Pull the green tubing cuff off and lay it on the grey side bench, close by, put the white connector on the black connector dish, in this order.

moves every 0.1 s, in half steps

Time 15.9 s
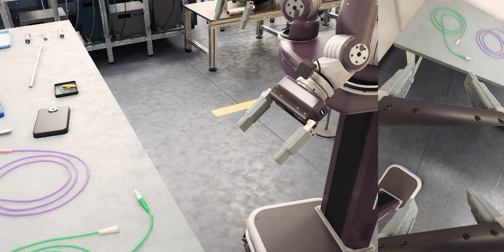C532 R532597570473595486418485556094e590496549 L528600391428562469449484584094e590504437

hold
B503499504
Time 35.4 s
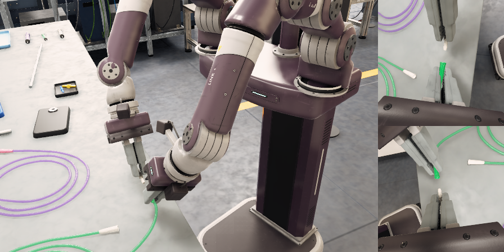C532 R468631409522585452409500460008e482531476 L474634393451581530585537538009e534534409

hold
hold
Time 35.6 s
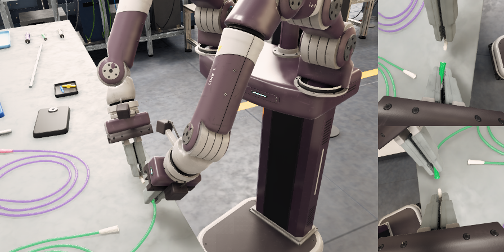C532 R468631409522585452409500460008e482531476 L474634393451581530585537538009e534534409

hold
hold
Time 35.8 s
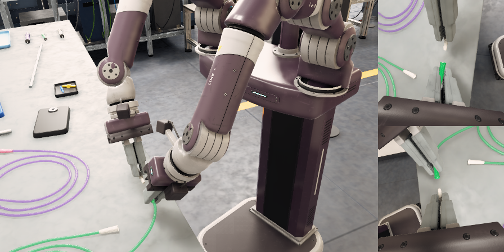C532 R468631409522585452409500460008e482531476 L474634393451581530585537538009e534534409

hold
hold
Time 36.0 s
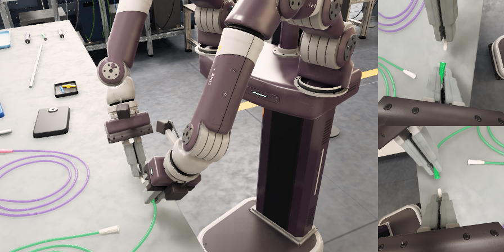C532 R468631409522585452409500460008e482531476 L474634393451581530585537538009e534534409

hold
hold
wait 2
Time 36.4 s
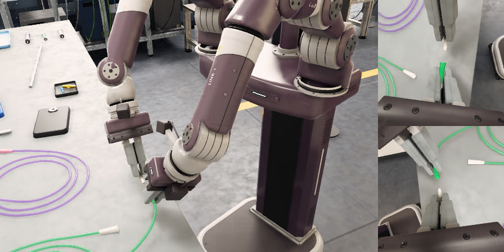C532 R468631409522585452409500460008e482531476 L474634393451581530585537538009e534534409

hold
hold
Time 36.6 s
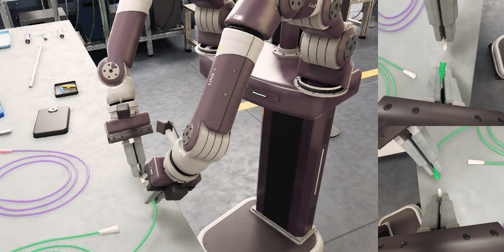C532 R468631409522585452409500460008e482531476 L474634393451581530585537538009e534534409

hold
hold
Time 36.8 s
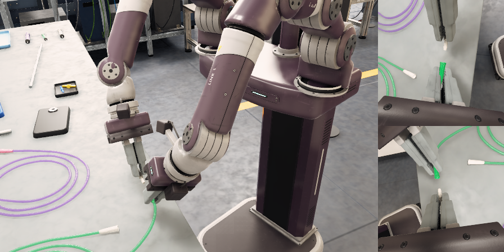C532 R468631409522585452409500460008e482531476 L474634393451581530585537538009e534534409

hold
hold
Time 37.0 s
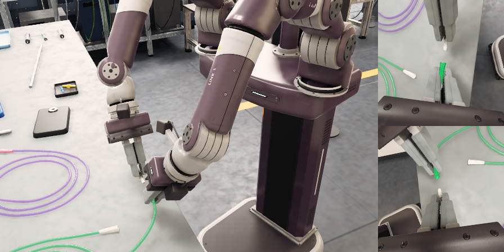C532 R468631409522585452409500460008e482531476 L474634393451581530585537538009e534534409

hold
hold
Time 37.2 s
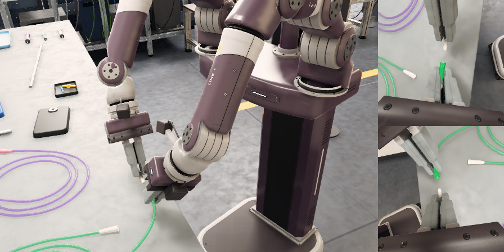C532 R468631409522585452409500460008e482531476 L474634393451581530585537538009e534534409

hold
hold
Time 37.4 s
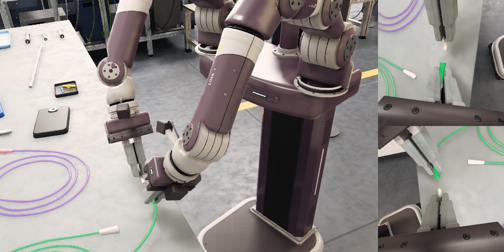C532 R468631409522585452409500460008e482531476 L474634393451581530585537538009e534534409

hold
hold
hold
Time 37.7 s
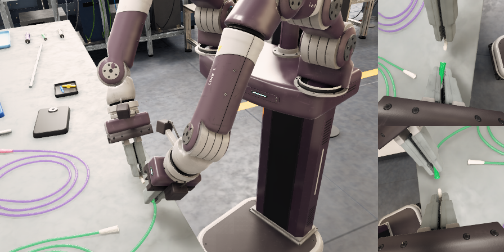C532 R468631409522585452409500460008e482531476 L474634393451581530585537538009e534534409

hold
hold
